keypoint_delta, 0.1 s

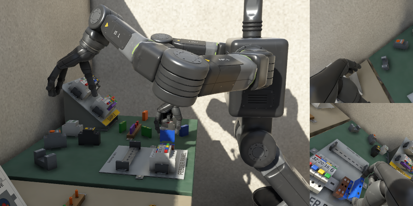R 50 357 1059, 0 100 0, -99 0 16, 32, tips 14 15 124, 15 79 125, 6 45 62, -10 43 56, -22 42 51. L -228 174 852, 0 100 0, 99 0 -16, 96, tips 15 12 123, 21 -106 124, 4 -106 125, -13 -107 122, -28 -104 102. Base. Camera 458, 0 23 97, 100 -1 0

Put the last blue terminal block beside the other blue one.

R500502502485500502515500497t501515498i501485498m500500500r500499500l500500500
